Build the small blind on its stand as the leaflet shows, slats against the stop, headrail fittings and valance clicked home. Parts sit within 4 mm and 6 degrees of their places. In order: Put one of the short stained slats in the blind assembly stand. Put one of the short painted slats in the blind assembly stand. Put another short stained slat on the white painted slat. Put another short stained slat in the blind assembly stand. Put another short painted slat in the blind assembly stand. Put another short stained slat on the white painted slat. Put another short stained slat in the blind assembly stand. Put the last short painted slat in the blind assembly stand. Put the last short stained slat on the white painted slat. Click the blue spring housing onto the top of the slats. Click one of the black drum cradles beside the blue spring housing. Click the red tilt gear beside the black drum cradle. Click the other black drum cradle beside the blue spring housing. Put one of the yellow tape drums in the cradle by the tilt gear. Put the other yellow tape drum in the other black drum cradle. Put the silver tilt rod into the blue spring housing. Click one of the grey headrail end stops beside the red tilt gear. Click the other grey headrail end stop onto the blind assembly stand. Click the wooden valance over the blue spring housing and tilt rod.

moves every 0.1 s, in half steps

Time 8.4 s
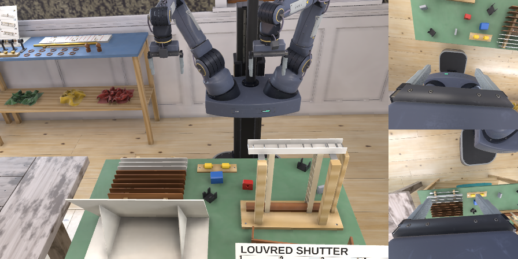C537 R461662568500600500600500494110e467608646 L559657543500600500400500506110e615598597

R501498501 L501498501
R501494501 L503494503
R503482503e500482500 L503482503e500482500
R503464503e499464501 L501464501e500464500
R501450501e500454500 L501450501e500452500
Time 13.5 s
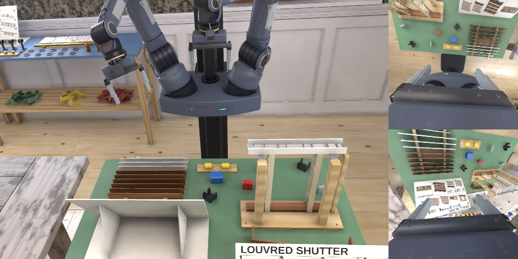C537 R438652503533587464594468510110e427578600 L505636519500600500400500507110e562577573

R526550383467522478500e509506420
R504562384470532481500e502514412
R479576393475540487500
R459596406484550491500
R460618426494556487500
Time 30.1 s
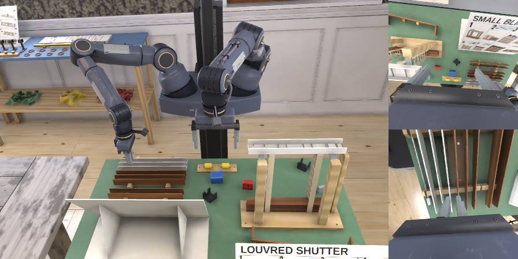C537 R414738520500600496493496400014e377636576 L505670455500600500400500507110e537612527

R461508516507500502500e494506514
R480504510504500502500e497504505
hold
hold
R501498501
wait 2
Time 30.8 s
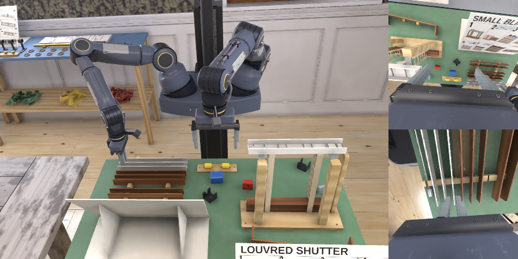C537 R408739522500600500493500400014e376637579 L505670455500600500400500507110e537612527

R501512501
R501526499
R501536499
R503536500
R501534501
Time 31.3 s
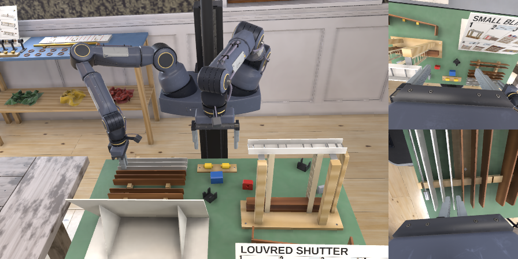C537 R408746522500600500493500400014e375641576 L505670455500600500400500507110e537612527

R503526500
R501514501
hold
hold
R501498501500500500486
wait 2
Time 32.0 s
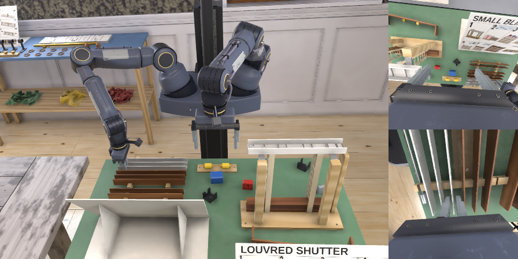C537 R408750522500600500493500400014e375644575 L505670455500600500400500507110e537612527

hold
hold
hold
hold
hold
R507476502
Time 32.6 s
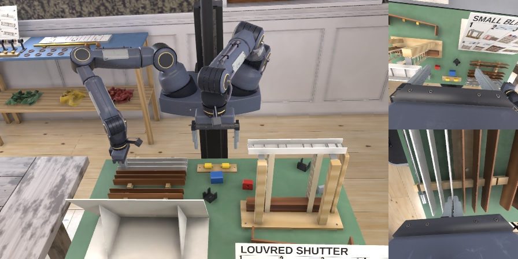C537 R408750522500600500493500400002e375644575 L505670455500600500400500507110e537612527

R514454501499500501500e502472509
R525438491493500501500e505464509
R532436479486500499500e508460506
R540450461476500500500e510474493
R543474449469500504500e505494488
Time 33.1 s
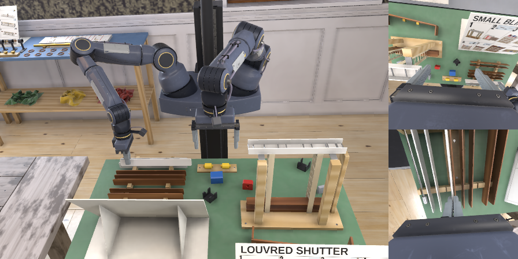C537 R416737516499599488493488401002e377635576 L505670455500600500400500507110e537612527

R547484442463500504500e504510480
R549486440462500502500e503518479
R549484443462500502500e500528482
R546484446464500502500e498540480
R547486445463500501500e500552476
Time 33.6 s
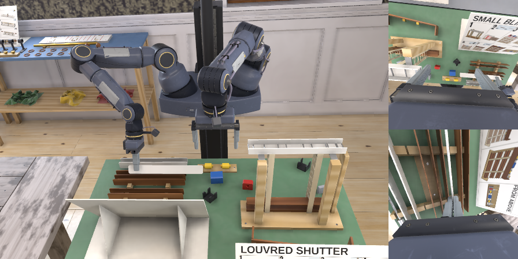C537 R427733501496590457494456410002e377641571 L505670455500600500400500507110e537612527

R550486442462500502500e500564473
R551490443462498502500e501576475
R553490445462500502500e506588471
R556494445462500502500e518594466
R558496445463500504500e525594462
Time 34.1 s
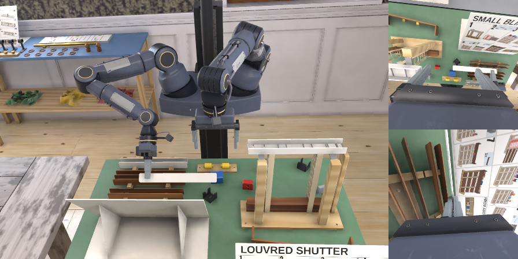C537 R441731486495571429495429430002e379660564 L505670455500600500400500507110e537612527

R563502444461500505500
R562504447463500504500
R568506447462500502500
R568506453464500502500
R573508459467500502500e560580465
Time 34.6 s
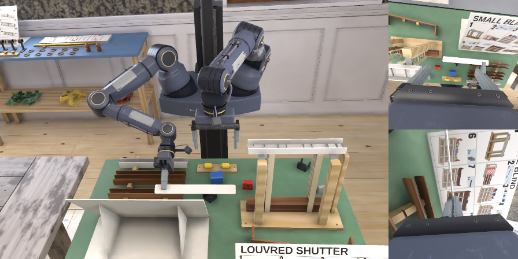C537 R457733472493544411496410456002e390683553 L505670455500600500400500507110e537612527

R575506467473500503500e563568465
R576502480483500502500e563552465
R573500491490498501500
R561498496
R547500498496500501500
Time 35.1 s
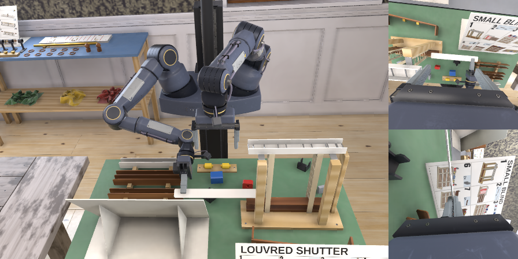C537 R475734467494533406498406467002e405696545 L505670455500600500400500507110e537612527

R527498500
R513498502e511492485
R504498502e503486489
hold
hold
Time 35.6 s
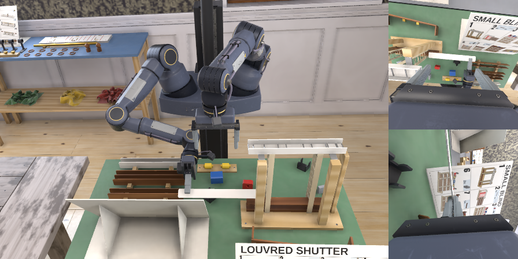C537 R478734467493533406498405468002e409695542 L505670455500600500400500507110e537612527

hold
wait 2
R514498501
R531498499
R545498500e538496471
R552498499e549482459
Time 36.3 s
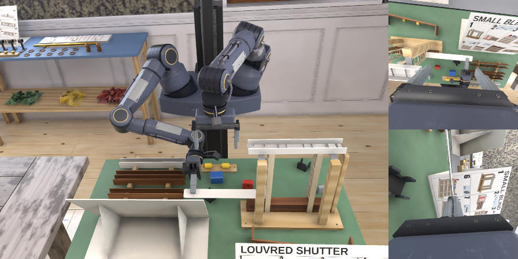C537 R484734466493532406498405468002e413695539 L505670455500600500400500507110e537612527

R568498498e568470447
R582498496e581474449
R591498497e591472451
R589498498e595468456
R588498496e593470466
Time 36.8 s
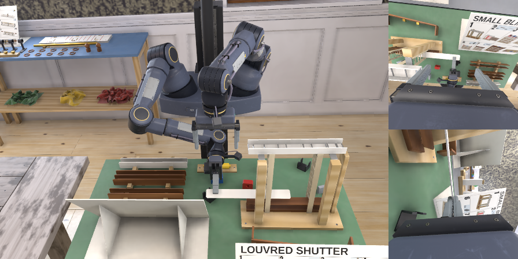C537 R505734465493532406498405468002e434688526 L505670455500600500400500507110e537612527

R588498496e595472474
R589498498e597468480
R589498498e600466486
R588498496e599472494
R581498497e592472501
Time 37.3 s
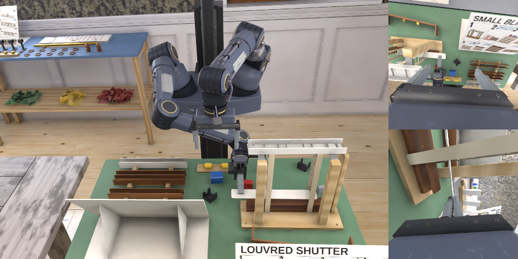C537 R528734463493532406498405468002e460680521 L506670455500600500400500507110e537612527

R568500498e575482506
R550500499e555488507
R535502501e539492508
R527500500e532488506
R517502501
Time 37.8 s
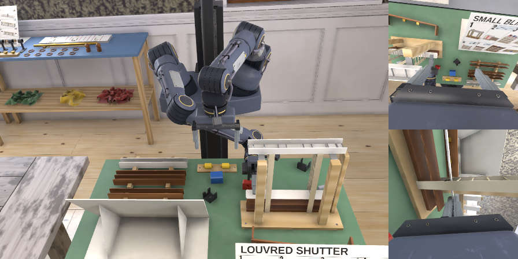C537 R540735462493532406498405468002e475677523 L506670455500600500400500507110e537612527

R508500500
hold
R503498503
hold
hold
R500498503
hold
hold
hold
R501498501500500500512
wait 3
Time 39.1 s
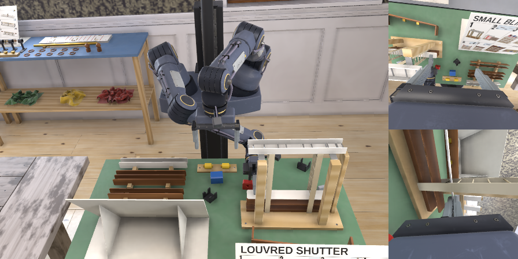C537 R540735462493533406498405467003e476677523 L506670455500600500400500507110e537612527

hold
hold
R497498503
R499492520
R502484541
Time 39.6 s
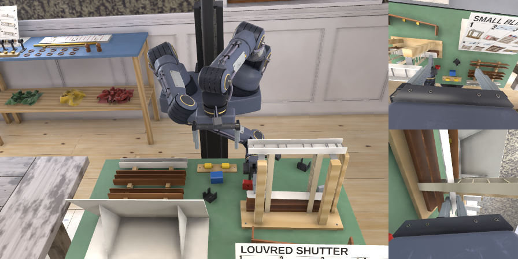C537 R540734464493533406498406467014e476676523 L506670455500600500400500507110e537612527

R487480560504500499500
R464480567510500499500
R433486557518500500500
R407494543526500499500
R391500531528500499500
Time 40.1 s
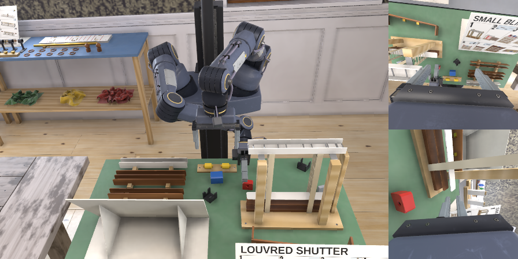C537 R528731478494544410497410456014e463671519 L506670455500600500400500507110e537612527

R389502529530502497500e377476494
R389502526530502497500e375476504
R390502524531500499500e376472514
R387504523531500499500e374468524
R388504522531502499500e379466533
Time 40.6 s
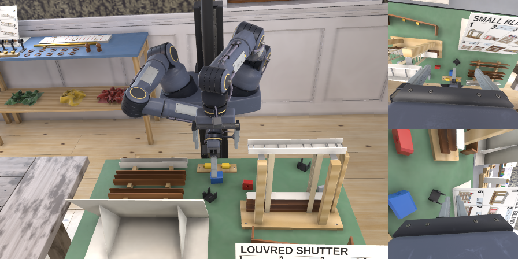C537 R500732485495566425496425434014e431663521 L506670455500600500400500507110e537612527

R391504519531502499500e389462540
R391504519531500499500e388456552
R390504521531500499500e395456559
R391504519531500499500
R394504520530500497500
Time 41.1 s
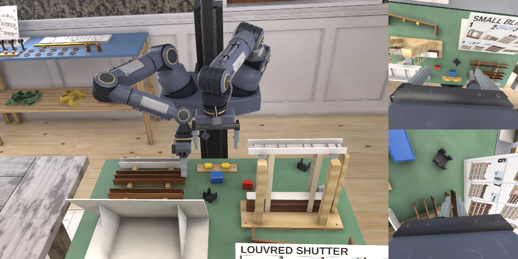C537 R471733490496584447495447416014e403652535 L505670455500600500400500507110e537613527

R394502520530500497500e431450567
R390502521531502499500e441456566
R393500521531500499500e450460564
R394500520530500497500e458470559
R393502521530500497500e464480553
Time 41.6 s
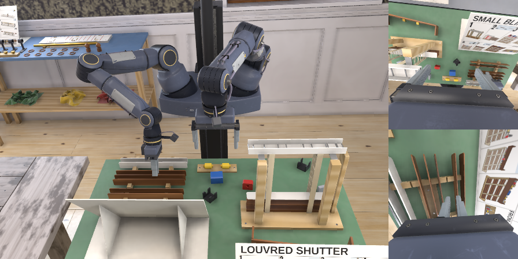C537 R443734495498596471493471404014e388641553 L505670455500600500400500507110e537612527

R394504522528500499500e472488547
R392508524528500499500e475500541
R395514524527500500500e475512535
R401520524521500500500
R421520522516500499500
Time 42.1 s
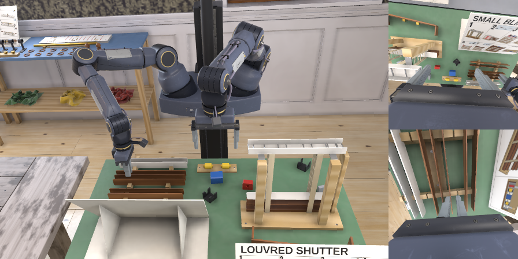C537 R416737501500600494493494400014e381641564 L505670455500600500400500507110e537612527

R444516518511500501500
R471508510
R487502504
R497500503
hold
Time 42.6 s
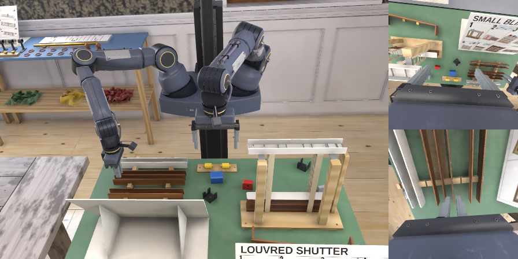C537 R407739503500600499493499400014e379642566 L505670455500600500400500507110e537612527

hold
hold
R503510500501498499500
R503526500503498500500
R503536500
R501536499
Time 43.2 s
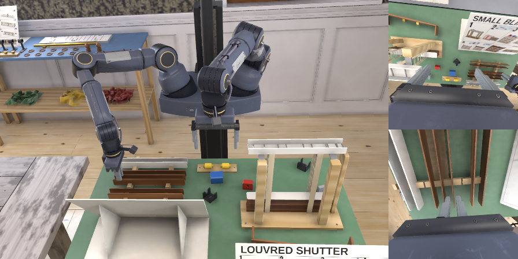C537 R407744503500600501494501400014e380646564 L505670455500600500400500507110e537612527

R501534501
R501528501
R501516501
hold
R503498503
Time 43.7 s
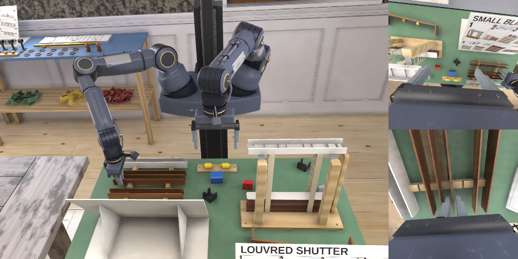C537 R407751503500600501494501400014e380650563 L505670455500600500400500507110e537612527

R503496503500500500486
hold
R501498501
hold
hold
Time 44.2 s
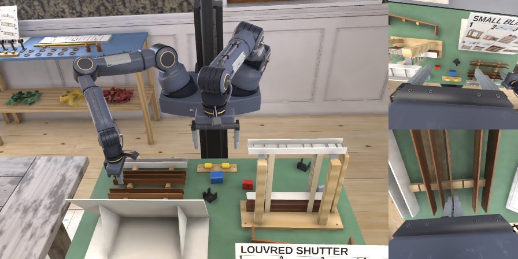C537 R407750503500600501493501400002e380650563 L505670455500600500400500507110e537612527

hold
R507476502
R513452499497500500500e500474508
R525434491490500501500e501464510
R535434485483500502500
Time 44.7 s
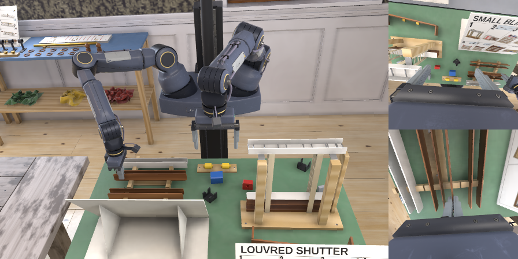C537 R410741501499600496493496400002e380645564 L505670455500600500400500507110e537613527

R540450475473500503500
R544470469466500501500
R546480464462500502500
R547482466462500502500
R549480465462500502500e500508494
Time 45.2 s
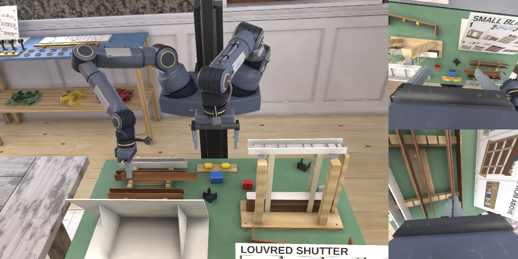C537 R421734493497594466494466406002e381638565 L505670455500600500400500507110e537613527

R549480465462500502500
R549482467462500502500
R550482466462500502500
R552482465459500502500
R554484465459500502500e498586486
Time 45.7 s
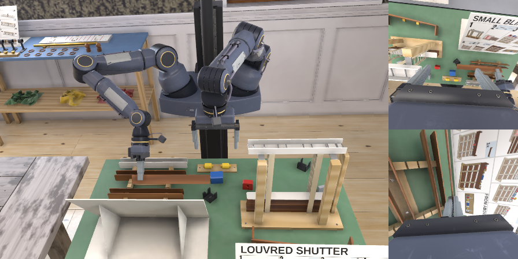C537 R434730483495577436495436423002e380648562 L505670455500600500400500507110e537612527

R556486466460500503500e504592483 Le497506497
R556486466460500503500e516592475
R560490465460500503500e521592473
R564494467460500503500e530596471
R567494467462500502500e540596470
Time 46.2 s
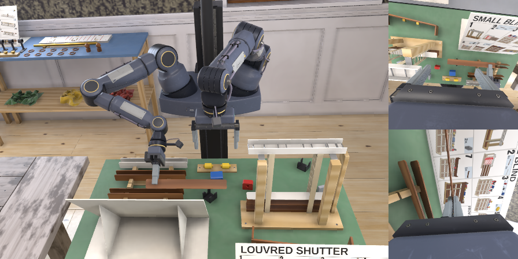C537 R449728474493551414496414450002e385672556 L505670455500600500400500507110e537612527

R567494470462500502500e546586470
R574494474464498502500e556578466
R575496479470498503500
R577498485480500502500
R578498492487500501500
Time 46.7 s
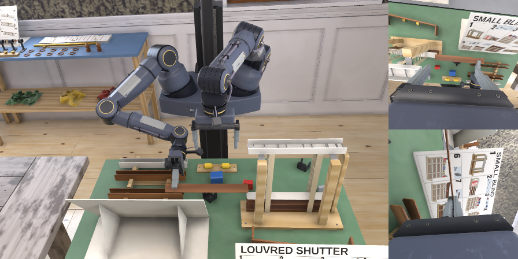C537 R468727467493527404498404473002e399690547 L505670455500600500400500507110e537612527

R565496495493500501500
R548498500496500501500
R530498500497500500500
R514498501
hold
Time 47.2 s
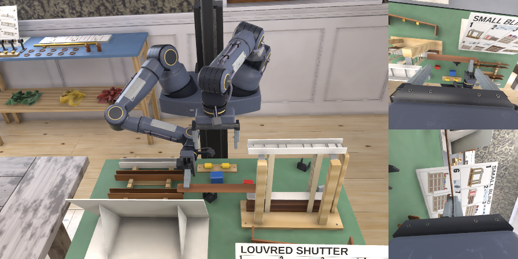C537 R477727467493524403498403476002e408694541 L505670455500600500400500507110e537612527

R501498501
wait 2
R514498501
R528498502
R542498502e538500474
R552498502e550490463
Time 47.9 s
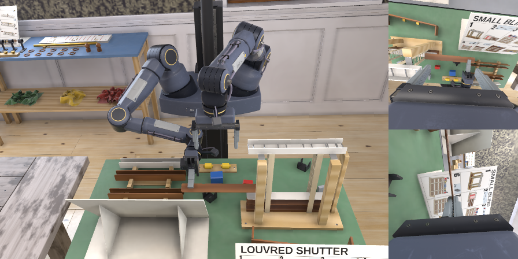C537 R482727467493524403498403476002e412694539 L505670455500600500400500507110e537612527

R568498498e565486455
R582500496e582476448
R588498496e594464446
R590498495e597470456
R588498496e595474466
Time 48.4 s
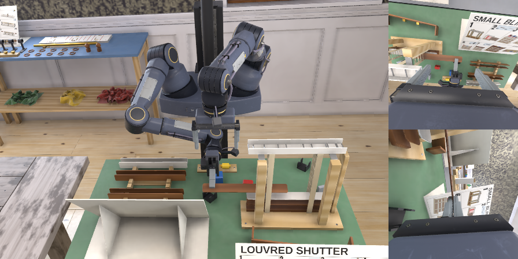C537 R502727465493524403498403476002e433688526 L506670455500600500400500507110e537612527

R592498498e602468470
R589498498e602472479
R591498497500500500500e601474487
R588500496e597476494
R584498498e592476501
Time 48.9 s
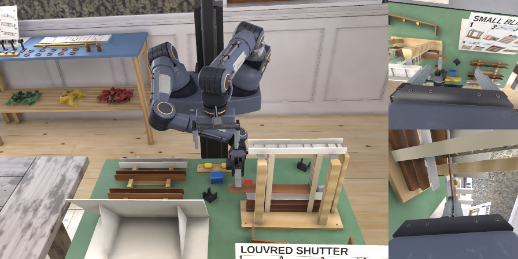C537 R526727463492524403498403476002e459681521 L506670455500600500400500507110e537612527

R569500500e579480504
R548500500e556486506
R534502499e538494506
R527502500e532494506
R517502501e525492504
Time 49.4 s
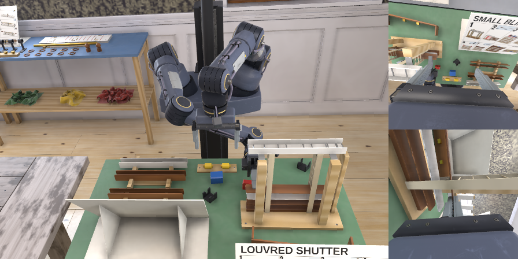C537 R539728463493524403498403476002e474678522 L506670455500600500400500507110e537612527

R510500502e515490502
Re508494500
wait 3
R500498503
hold
hold
